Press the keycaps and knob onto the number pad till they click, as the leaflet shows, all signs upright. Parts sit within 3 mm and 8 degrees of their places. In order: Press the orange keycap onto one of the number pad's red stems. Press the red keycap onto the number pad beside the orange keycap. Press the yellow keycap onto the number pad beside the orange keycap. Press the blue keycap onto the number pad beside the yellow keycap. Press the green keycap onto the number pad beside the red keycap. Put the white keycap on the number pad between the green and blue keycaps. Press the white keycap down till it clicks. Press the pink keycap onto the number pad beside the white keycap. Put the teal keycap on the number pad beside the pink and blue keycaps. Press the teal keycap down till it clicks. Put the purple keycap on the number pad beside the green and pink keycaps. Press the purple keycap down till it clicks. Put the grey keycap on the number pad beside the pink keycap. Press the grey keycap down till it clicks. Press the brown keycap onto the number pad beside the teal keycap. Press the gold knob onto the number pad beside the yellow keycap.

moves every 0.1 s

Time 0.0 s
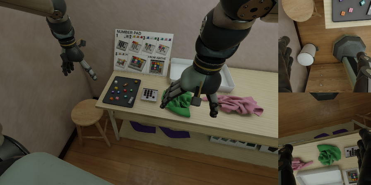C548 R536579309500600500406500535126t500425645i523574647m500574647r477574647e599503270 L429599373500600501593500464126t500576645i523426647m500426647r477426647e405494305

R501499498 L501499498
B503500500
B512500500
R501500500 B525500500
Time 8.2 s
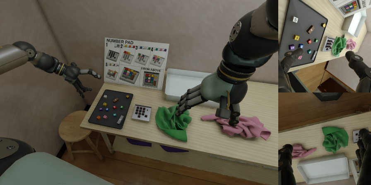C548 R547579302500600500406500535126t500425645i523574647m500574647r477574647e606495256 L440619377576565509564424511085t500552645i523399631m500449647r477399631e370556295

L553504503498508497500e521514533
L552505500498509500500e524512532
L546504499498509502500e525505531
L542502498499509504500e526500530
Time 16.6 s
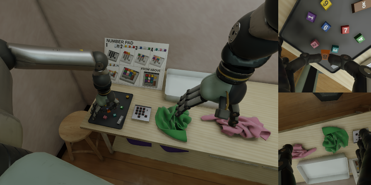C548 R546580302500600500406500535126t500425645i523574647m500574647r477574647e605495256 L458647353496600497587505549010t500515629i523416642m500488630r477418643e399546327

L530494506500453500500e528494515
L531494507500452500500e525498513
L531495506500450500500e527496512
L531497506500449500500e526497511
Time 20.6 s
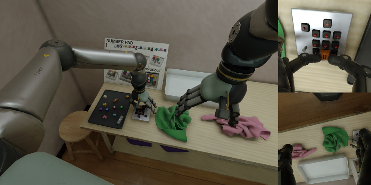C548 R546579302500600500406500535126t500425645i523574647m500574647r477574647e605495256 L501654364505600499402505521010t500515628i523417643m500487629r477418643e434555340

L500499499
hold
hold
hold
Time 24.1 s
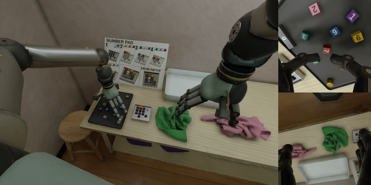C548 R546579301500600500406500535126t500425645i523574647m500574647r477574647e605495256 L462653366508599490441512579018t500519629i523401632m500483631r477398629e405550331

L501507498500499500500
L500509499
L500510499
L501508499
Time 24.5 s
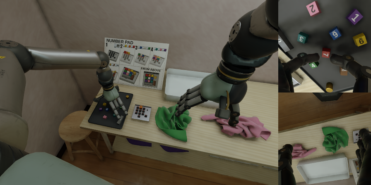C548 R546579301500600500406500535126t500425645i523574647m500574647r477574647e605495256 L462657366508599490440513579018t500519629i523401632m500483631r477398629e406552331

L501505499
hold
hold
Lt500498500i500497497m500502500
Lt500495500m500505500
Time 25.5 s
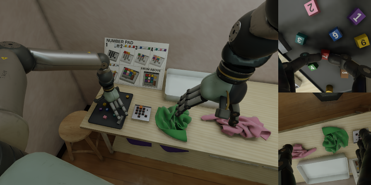C548 R546579302500600500406500535126t500425645i523574647m500574647r477574647e605495256 L462658366508599490440512579010t500515630i523401633m500488632r477398629e406552331

Li500503502r500506505
Lt500496498i500504503r500506505
Li500503502r500506505
Li500501501m500505498r500507505
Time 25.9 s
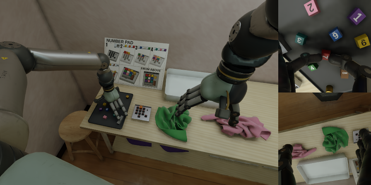C548 R546579302500600500406500535126t500425645i523574647m500574647r477574647e605495256 L462659366508599490440512579010t500516629i523409638m500488630r477404635e406552331

Lr500507505
Lr500506504
L501497499i500499499r500506503
L504486498500503500500
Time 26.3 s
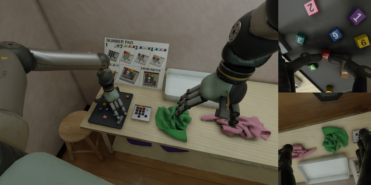C548 R546579301500600500406500535126t500425645i523574647m500574647r477574647e605495256 L462658366508599490440513579010t500515629i523409638m500488631r477413640e406552331

L510473498500507500500m500506497r500504502
L523470498500516500500i500502501r500503502
L537474497500525501500i500504502
L548483496500533501500e549486518
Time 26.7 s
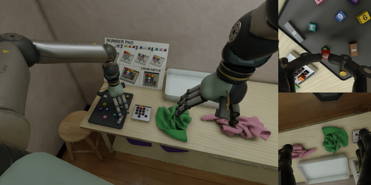C548 R547579301500600500406500535126t500425645i523574647m500574647r477574647e606495256 L472647366505599489460512591010t500515629i523411640m500488631r477417643e414547334

L554491496500537500500i500504502e557487517
L551500497500534500500i500505503e556495513
L542507496500529500500
L527511496500520500500
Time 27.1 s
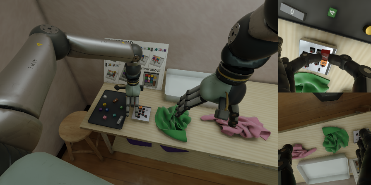C548 R546580301500600500406500535126t500425645i523574647m500574647r477574647e605495256 L493647364498599487511513599010t500515629i523416642m500488631r477417643e436544340

L513512497500510500500
L505508498
L501502499
hold
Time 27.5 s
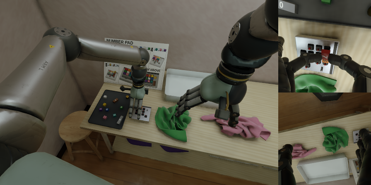C548 R546580301500600500406500535126t500425645i523574647m500574647r477574647e605495256 L497651364497599488520513597010t500515629i523417643m500488631r477418643e441546340

hold
hold
L500500500501501499500
L499502501
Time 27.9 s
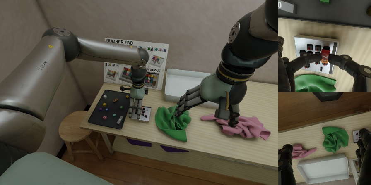C548 R546580301500600500406500535126t500425645i523574647m500574647r477574647e605495256 L497651364498599488520512597010t500515629i523417643m500488631r477418643e441546340

L499503500
L500504499
L500503499
L500503499
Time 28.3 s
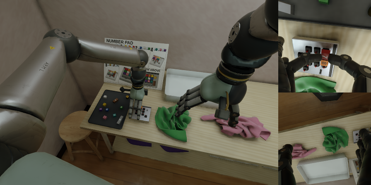C548 R546580301500600500406500535126t500425645i523574647m500574647r477574647e605495256 L496653364498599488520512597010t500515629i523417643m500488631r477418643e441547340

L500502499
L500503499
L500503499
L500505499
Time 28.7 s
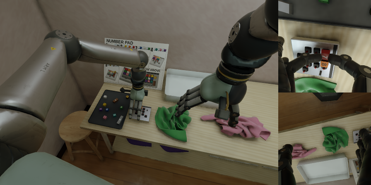C548 R546580301500600500406500535126t500425645i523574647m500574647r477574647e605495256 L497654364498599488520512597010t500515629i523417643m500488630r477418643e441548340

hold
L500499499
hold
hold
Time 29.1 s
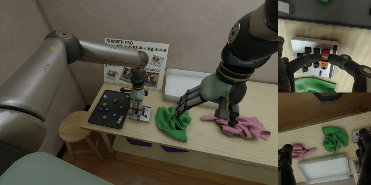C548 R546580302500600500406500535126t500425645i523574647m500574647r477574647e605495256 L497654364498599488520512597010t500515629i523417643m500487631r477418643e441548340

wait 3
Lt500497499m500505498
Lt500499499m500502499
Lt500501500m500499500
hold
Lt500502500m500499500
L499499499m500498500
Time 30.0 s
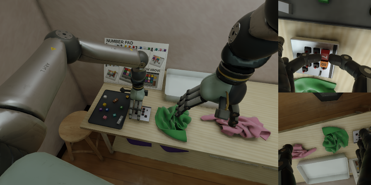C548 R546580301500600500406500535126t500425645i523574647m500574647r477574647e605495256 L497654364498599488520512597012t500516629i523417643m500487630r477418643e441548340

Lt500503500m500496500
Li500495497m500496500r500495497
L500499499i500488492r500488492
Li500487491r500487491
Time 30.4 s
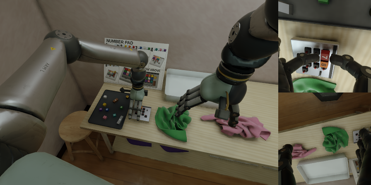C548 R546580301500600500406500535126t500425645i523574647m500574647r477574647e605495256 L496654364498599488520512597018t500518629i523410639m500483631r477410639e441548340

Li500488491r500488492
Li500492494r500492494
L500498499i500494496r500494495
L497492500i500496497
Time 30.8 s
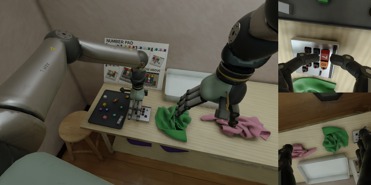C548 R546580301500600500406500535126t500425645i523574647m500574647r477574647e605495256 L496654364498599488520512597019t500519629i523399630m500482631r477400631e441548340

L492486500i500498498r500497498
L479483502501502500500
L464485504501503500500i500498498
L449488506502504500500i500498498
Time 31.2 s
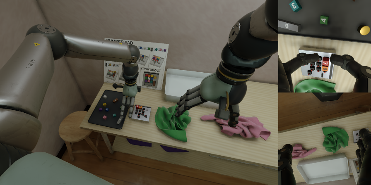C548 R546580301500600500406500535126t500425645i523574647m500574647r477574647e605495256 L484647366498599490523510597019t500519629i523401633m500482631r477397629e432544339

L439492508502505499500
L434497509502505499500
L435503508502505499500i500497498e456496483
L444507507502504500500
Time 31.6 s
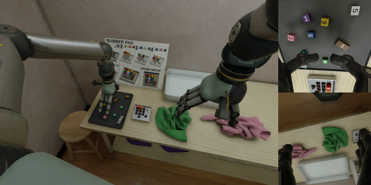C548 R546579301500600500406500535126t500425645i523574647m500574647r477574647e606495256 L456647370499600493531507595019t500519629i523401633m500482631r477398629e410541332

L457510505502503500500i500496496
L473513503501502500500i500497497
L486513501
L495508500
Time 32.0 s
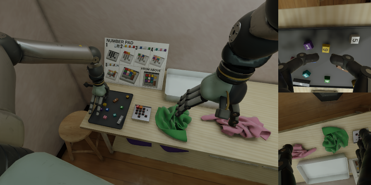C548 R547579302500600500406500535126t500425645i523574647m500574647r477574647e606495256 L446653372499600494533506594019t500519629i523398630m500482631r477398629e403544329

L499502499501500500500i500499499
L501499498
hold
hold
hold
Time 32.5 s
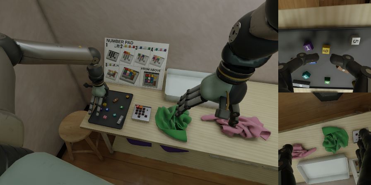C548 R546579301500600500406500535126t500425645i523574647m500574647r477574647e606495256 L446653372499600495533505594019t500519629i523398629m500482631r477398629e402544329

L501503499500499501500
L501506499
L501509499500499501500
L501510498
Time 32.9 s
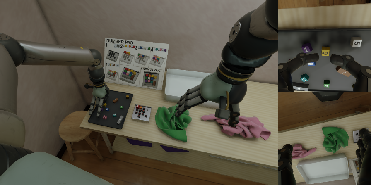C548 R546579301500600500406500535126t500425645i523574647m500574647r477574647e605495256 L446656372498600495532506595019t500519629i523397629m500482631r477398629e404546330

L501507498500499500500e500510502
L500504499e499509501
Le501505501
hold
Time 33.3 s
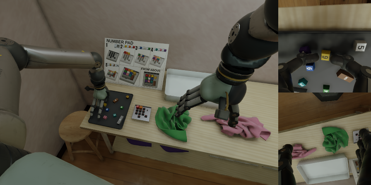C548 R546580301500600500406500535126t500425645i523574647m500574647r477574647e606495256 L446659372498600495531506595019t500519629i523397629m500482631r477398629e404549330

hold
Lt500498500m500502500
Lt500495500m500505500
hold
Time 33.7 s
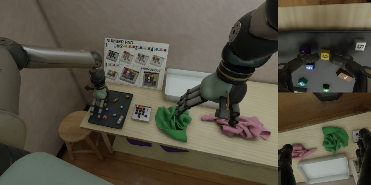C548 R546579301500600500406500535126t500425645i523574647m500574647r477574647e605495256 L446659372498600495531506595015t500517629i523397629m500484631r477398629e404549330

Lt500496500m500505500
Lt500497500m500505500
Lt500501500m500501500
Lt500499498i500503502m500504497r500501501
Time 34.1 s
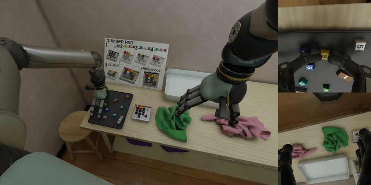C548 R546579302500600500406500535126t500425645i523574647m500574647r477574647e605495256 L446659372498600495531506595010t500515630i523397629m500487631r477398629e404549330

Lt500498498i500506505m500505497r500505504
Lt500497498i500506505m500506497r500507506
Li500506505r500506505
Li500506505r500506505
